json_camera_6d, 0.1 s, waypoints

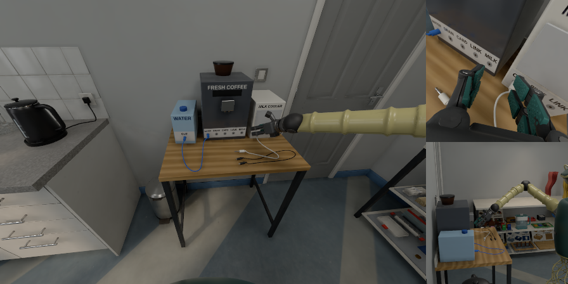R 258 -70 833, -38 5 92, 88 -27 38, 56. Camera 541, 0 -82 -57
{"arm": {"position": [0.258, -0.070, 0.833], "rotation": [-0.267, -0.962, -0.062, 0.885, -0.270, 0.380], "gripper": 0.056}}

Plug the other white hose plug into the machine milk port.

{"arm": {"position": [0.253, -0.069, 0.830], "rotation": [-0.315, -0.948, -0.050, 0.844, -0.304, 0.443], "gripper": 0.056}}
